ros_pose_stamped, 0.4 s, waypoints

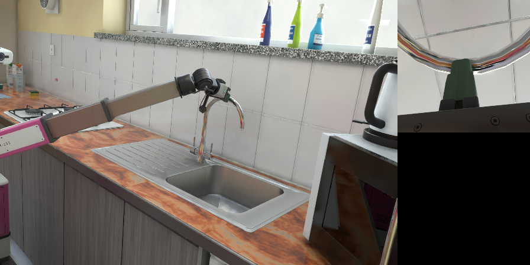R 570 868 1239, 0 91 -42, -100 0 0, 0. Camera 1486 -306 1430, -65 72 -24, 72 68 10
pose: {position: {x: 0.5704, y: 0.8683, z: 1.2392}, orientation: {x: -0.596, y: 0.596, z: 0.381, w: 0.380}}
gripper: {position: 0.0000}

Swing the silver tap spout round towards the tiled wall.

pose: {position: {x: 0.5648, y: 0.8256, z: 1.2409}, orientation: {x: -0.594, y: 0.598, z: 0.381, w: 0.381}}
gripper: {position: 0.0400}
